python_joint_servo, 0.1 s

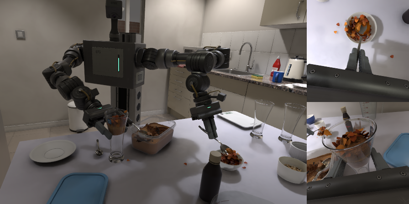R joints 73 -18 -80 50 -23 -3 -113, 604 339 112, 28 88 -37, 95 -30 0, 60. L joints 125 80 -127 106 -84 -23 -23, 433 654 90, 23 41 -88, 71 -70 -14, 7. Torso joints 601. Camera 1111 635 404, -91 -30 -29, -33 94 6
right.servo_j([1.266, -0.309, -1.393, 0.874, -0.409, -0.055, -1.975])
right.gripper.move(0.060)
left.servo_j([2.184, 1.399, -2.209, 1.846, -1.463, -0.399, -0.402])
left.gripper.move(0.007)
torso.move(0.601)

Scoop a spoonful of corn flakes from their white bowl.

right.servo_j([1.266, -0.307, -1.393, 0.878, -0.410, -0.058, -1.974])
right.gripper.move(0.050)
left.servo_j([2.192, 1.398, -2.219, 1.849, -1.463, -0.400, -0.398])
left.gripper.move(0.000)
